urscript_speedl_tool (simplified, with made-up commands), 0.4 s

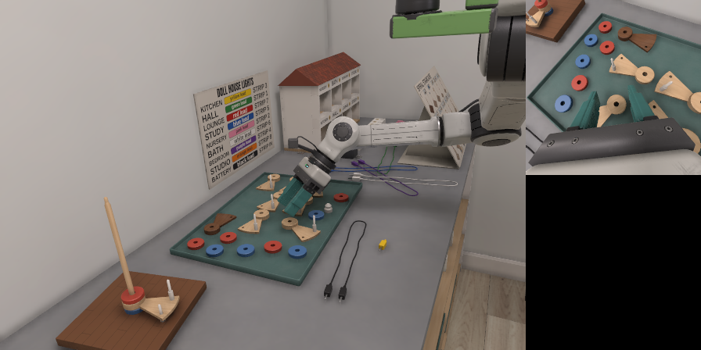R 20 442 868, -68 72 -17, -24 0 97, 52. Base. Camera 509, -4 38 92, 100 10 0

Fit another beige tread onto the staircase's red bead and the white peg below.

speedl(in_tool([-0.054, 0.001, 0.054, -0.01, 0.00, 0.00]), a=5)
rq_move(115)
set_base([0.000, 0.000, 0.000])
